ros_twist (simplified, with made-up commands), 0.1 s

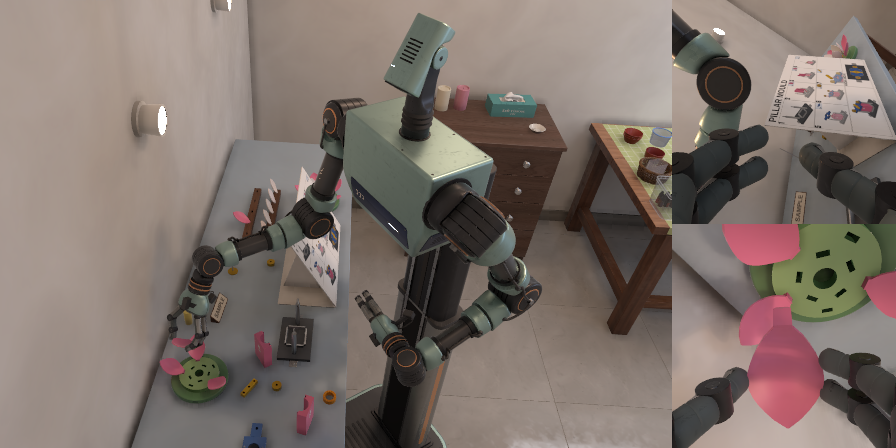R 574 -217 948, 49 24 -84, -46 89 -2, 46, tips 0 -32 146, 12 31 147, -12 31 147. L 140 14 1097, -15 -99 -8, -46 14 -88, 20, tips 0 19 145, 12 -18 147, -12 -18 146. Base. Camera 776 809 2192, -42 -64 -64, -86 52 5

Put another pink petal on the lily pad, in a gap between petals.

right_twist: {linear: {x: 0.083, y: 0.202, z: -0.053}, angular: {x: 0.02, y: 0.02, z: 0.48}}
right_gripper: {position: 0.031}
right_thumb: {thumb_x: 0.000, thumb_y: 0.000, thumb_z: 0.000}
right_index: {index_x: 0.000, index_y: 0.000, index_z: 0.000}
right_middle: {middle_x: 0.000, middle_y: 0.000, middle_z: 0.000}
left_twist: {linear: {x: 0.000, y: 0.000, z: 0.000}, angular: {x: 0.00, y: 0.00, z: 0.00}}
left_gripper: {position: 0.020}
left_thumb: {thumb_x: 0.000, thumb_y: 0.000, thumb_z: 0.000}
left_index: {index_x: 0.000, index_y: 0.000, index_z: 0.000}
left_middle: {middle_x: 0.000, middle_y: 0.000, middle_z: 0.000}
cmd_vel: {linear: {x: 0.000, y: 0.000}, angular: {z: 0.00}}
